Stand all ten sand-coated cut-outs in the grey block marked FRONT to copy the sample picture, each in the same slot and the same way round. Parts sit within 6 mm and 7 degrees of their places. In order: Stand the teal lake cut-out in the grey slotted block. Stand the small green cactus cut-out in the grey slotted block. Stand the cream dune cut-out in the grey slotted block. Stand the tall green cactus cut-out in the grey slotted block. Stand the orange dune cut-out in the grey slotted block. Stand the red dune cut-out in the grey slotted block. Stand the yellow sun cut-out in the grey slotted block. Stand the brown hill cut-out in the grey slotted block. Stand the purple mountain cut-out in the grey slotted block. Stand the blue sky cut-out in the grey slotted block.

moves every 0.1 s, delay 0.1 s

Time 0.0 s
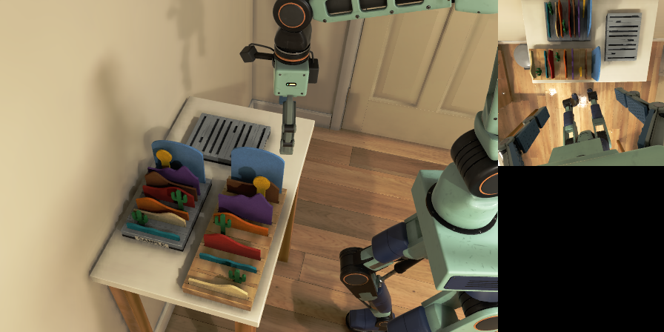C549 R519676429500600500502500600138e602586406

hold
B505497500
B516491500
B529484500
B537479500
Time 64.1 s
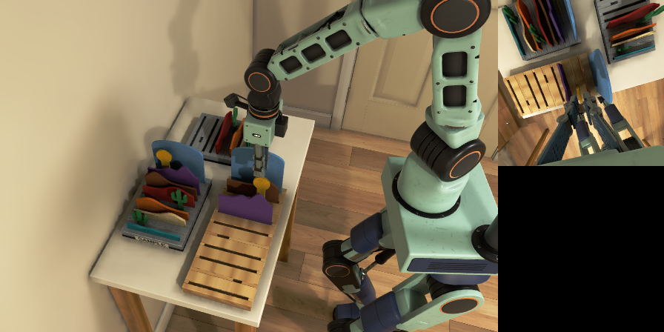C549 R507714432500600501528499596015e572589407

hold
hold
R500508500
R501516500499500500500
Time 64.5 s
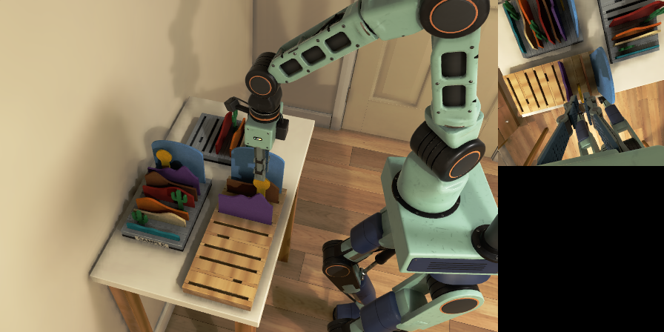C549 R507714432499600501528499596015e572589407

R500518497e487506493
R499514495
R499511494
R499508497
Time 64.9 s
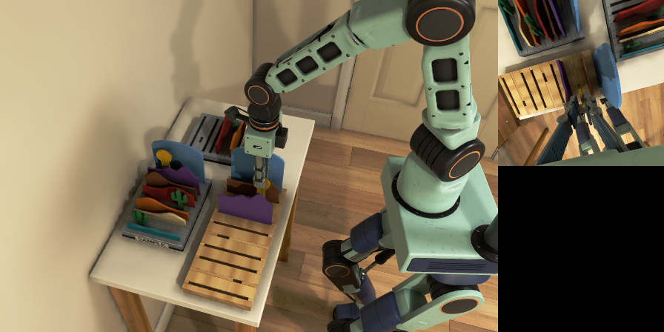C549 R507721430500600500528500596015e567592405

R499504498
hold
hold
hold
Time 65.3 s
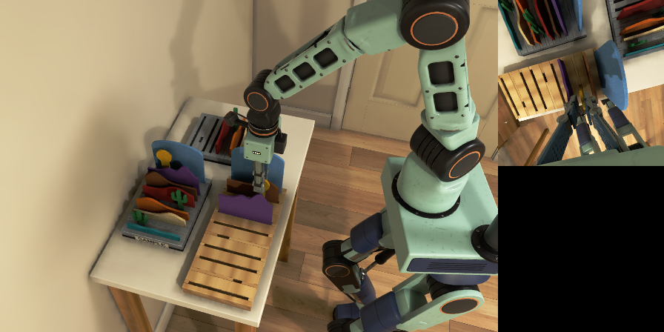C549 R507723430500600500528500596015e566592404

R500500500500500500485
hold
hold
hold
hold
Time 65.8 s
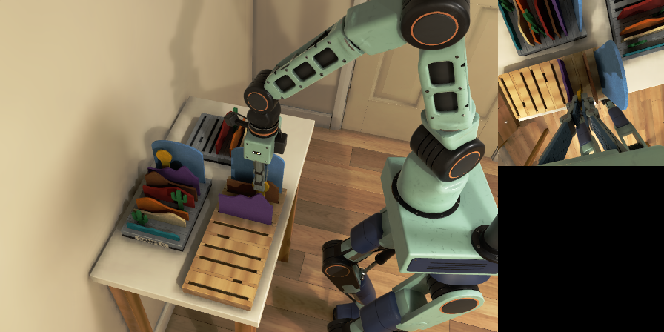C549 R507723430500600500528500596005e566592404

hold
R500499500
R500496500
R500492500
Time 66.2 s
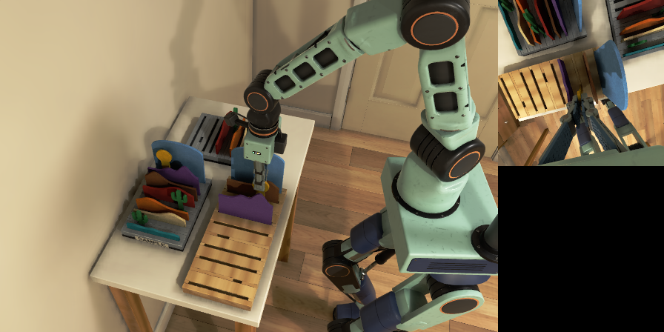C549 R507723430500600500528500596004e566592405

R500488500
R500485500
R500484500
R500487501
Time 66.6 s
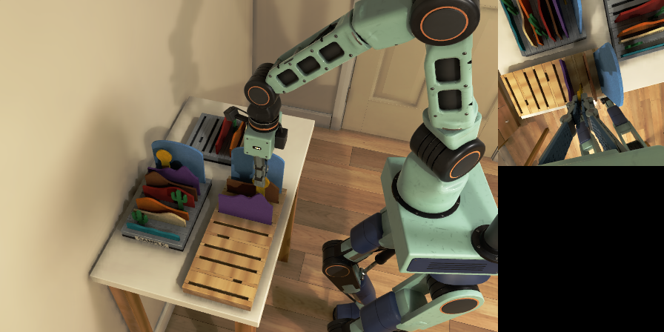C549 R507717430499600500528500596004e571590406

R500494500
hold
hold
hold
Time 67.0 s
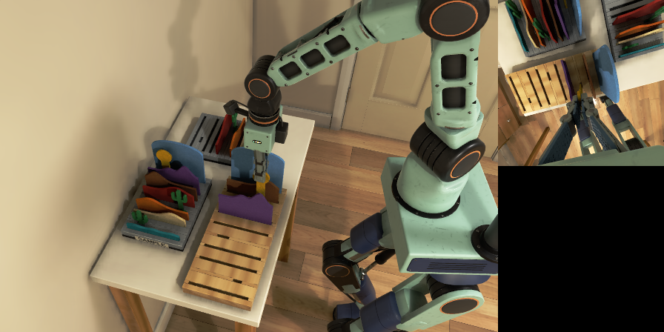C549 R507715430500600500528500596004e572590406

R494488504
R487476508
R476473516
R466477524500498500500
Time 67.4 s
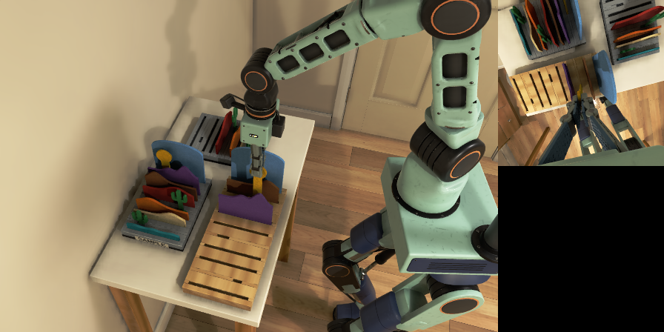C549 R503708432499600500528500596004e571590407

R461484529500493500500
R461489533501487500500
R462493537501479500500
R465496539500473501500
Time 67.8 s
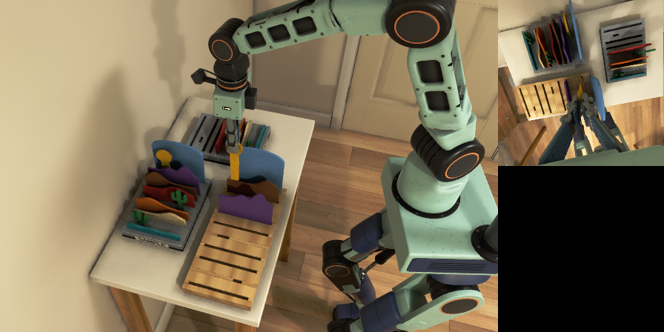C549 R487702445501600500513500599004e556596409

R468499543500467501500
R471502545500462501500
R475506545500459501500
R479509547501457501500e477522531
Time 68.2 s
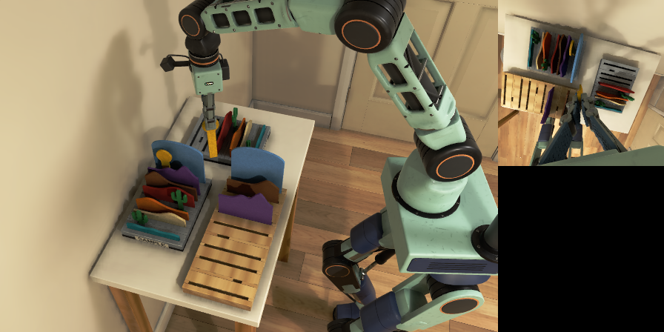C549 R473702464501600499462501593004e542606422

R483512548501456501500e480523533
R485516546500457501500e484524535
R489521541500461501500
R493524534500468501500
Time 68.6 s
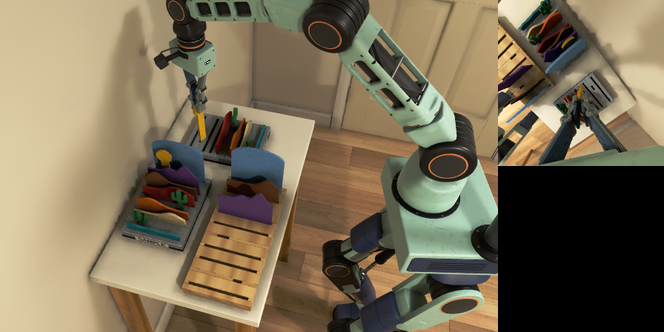C549 R466708484502600499414502551004e534617437

R496522520501480501500
R498518509501490501500
R499511502501496501500
hold
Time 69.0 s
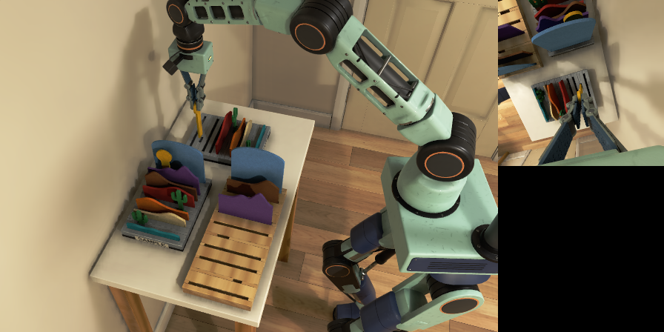C549 R465717492501600499404501527004e532622442

hold
hold
R500503500
R501507500
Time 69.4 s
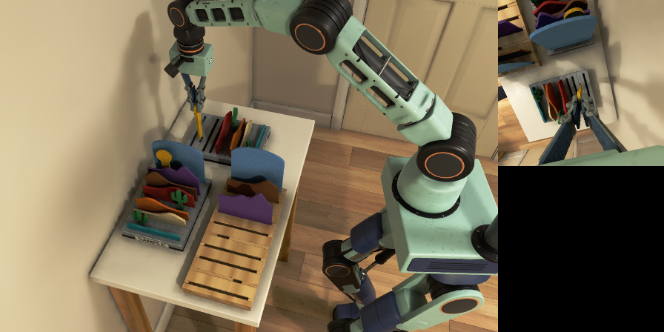C549 R465717492500600500404500527004e532621442

R501508500
R500507500
R500508500
R500509500
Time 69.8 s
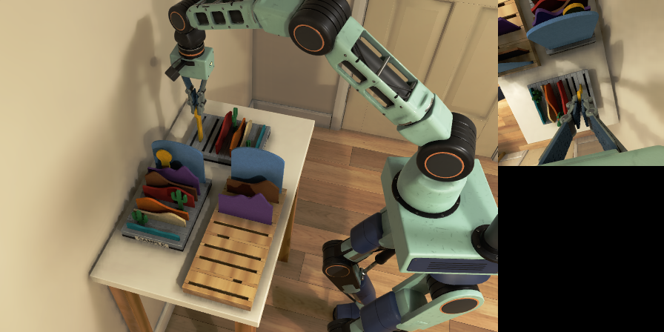C549 R465720492500600500404500527004e532622442

R500508500
R500506500
hold
R500501500
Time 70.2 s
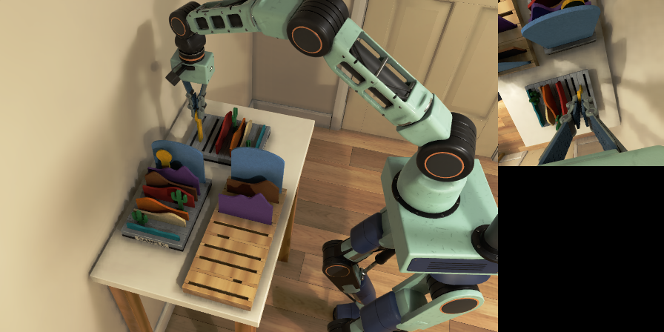C549 R465724492500600500404501527004e531623443

hold
hold
R500501500500500500514
R500501500500500500509
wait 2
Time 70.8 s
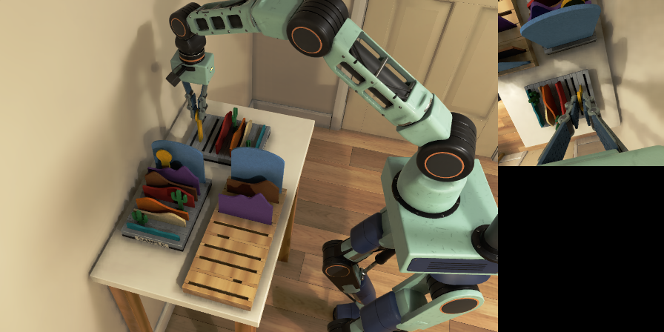C549 R465724492500600500404501527015e531623443

R500499500
hold
hold
hold
